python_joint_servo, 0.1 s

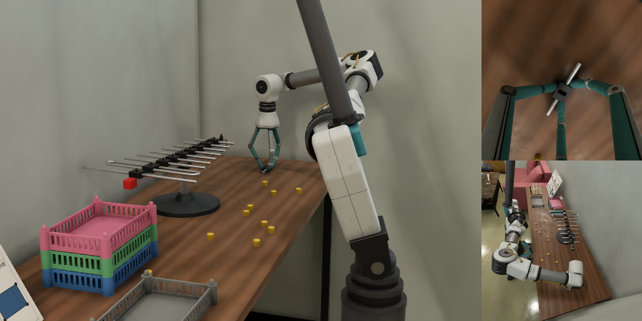R joints 61 120 -63 87 -67 75 -22, 336 -699 14, 0 0 -100, -99 15 0, 31, tips 0 -17 199, 22 11 199, -21 11 200. Torso joints 127. Base. Camera 140 1525 597, 13 -96 -24, -99 -13 0
arm.servo_j([1.062, 2.096, -1.095, 1.522, -1.166, 1.314, -0.377])
arm.gripper.move(0.031)
arm.move_thumb(0.000, -0.017, 0.199)
arm.move_index(0.022, 0.011, 0.199)
arm.move_middle(-0.021, 0.011, 0.200)
torso.move(0.127)
base.move(0.000, 0.000, 0.000)

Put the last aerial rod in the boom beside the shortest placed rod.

arm.gripper.move(0.014)
arm.move_thumb(0.000, -0.004, 0.195)
arm.move_index(0.004, 0.003, 0.193)
arm.move_middle(-0.003, 0.002, 0.194)
